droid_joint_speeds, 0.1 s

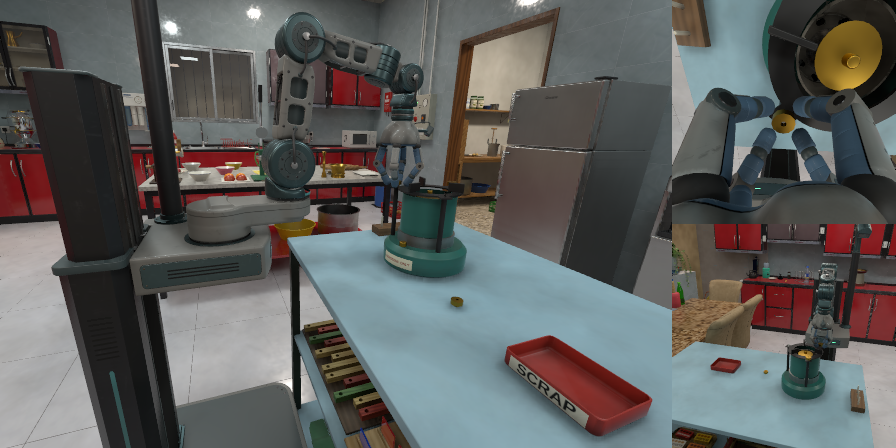R joints -4 2 -1 109 -1 72 134, 540 27 236, 0 0 -100, -65 -76 0, 35, tips 0 -27 157, 27 0 158, 0 27 157, -26 0 157. Torso joints 579. Base. Camera 72 -758 374, 33 90 -29, 94 -34 2

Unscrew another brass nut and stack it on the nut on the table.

[-0.16, 0.30, 0.00, 0.00, -0.11, 0.00, 1.09, 0.83, 0.000, 0.020, 0.000, -0.029, 0.000, -0.005, 0.000, -0.021, 0.000, 0.024, 0.000, 0.000, 0.000, 0.000, 0.000, 0.00]
